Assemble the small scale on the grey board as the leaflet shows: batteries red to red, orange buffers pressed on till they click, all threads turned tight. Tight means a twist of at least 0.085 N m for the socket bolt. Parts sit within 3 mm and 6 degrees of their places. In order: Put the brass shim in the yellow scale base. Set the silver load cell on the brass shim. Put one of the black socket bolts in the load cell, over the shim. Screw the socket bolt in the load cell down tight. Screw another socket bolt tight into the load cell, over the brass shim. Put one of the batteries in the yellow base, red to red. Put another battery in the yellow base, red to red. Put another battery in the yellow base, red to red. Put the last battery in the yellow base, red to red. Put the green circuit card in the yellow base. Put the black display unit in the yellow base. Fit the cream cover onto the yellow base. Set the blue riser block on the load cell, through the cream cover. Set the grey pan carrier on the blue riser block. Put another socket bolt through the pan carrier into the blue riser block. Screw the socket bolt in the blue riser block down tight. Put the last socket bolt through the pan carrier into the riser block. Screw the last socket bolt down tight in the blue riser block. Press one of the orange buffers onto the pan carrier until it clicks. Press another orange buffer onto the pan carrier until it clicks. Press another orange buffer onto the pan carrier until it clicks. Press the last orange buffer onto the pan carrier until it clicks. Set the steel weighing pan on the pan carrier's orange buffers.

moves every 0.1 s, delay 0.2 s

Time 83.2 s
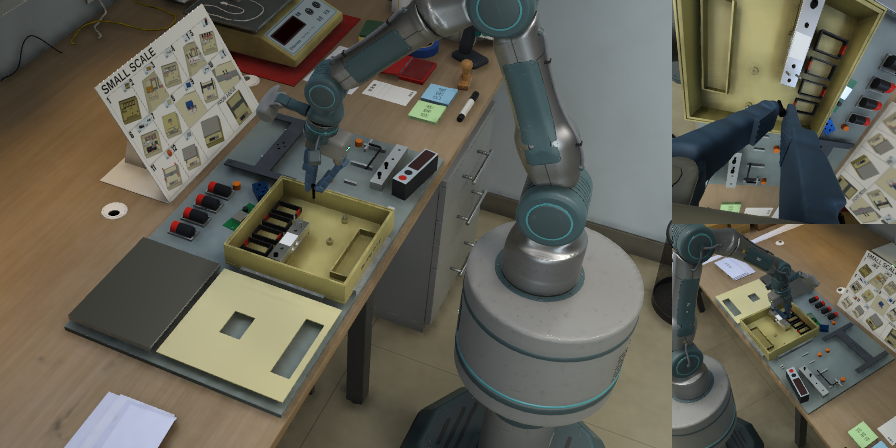C541 R490780592489599508411486542009e569656566

R470510458
R481517473
R492521488
R498514497
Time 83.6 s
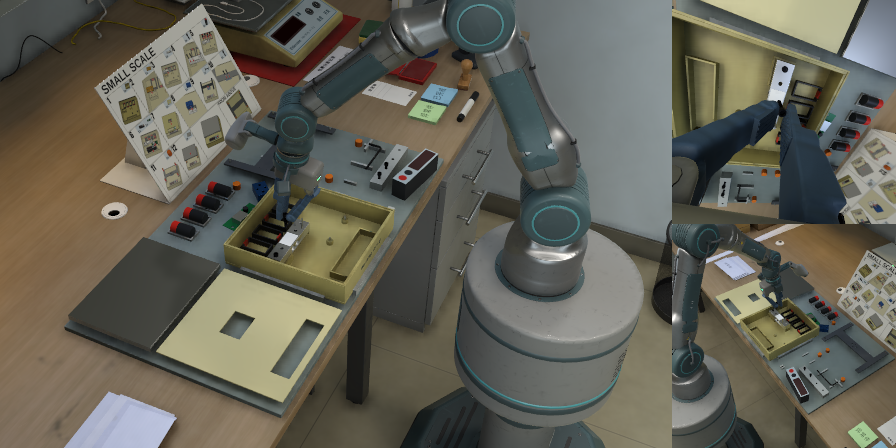C541 R478784576489599508410486542009e560660561

hold
hold
hold
R501500500
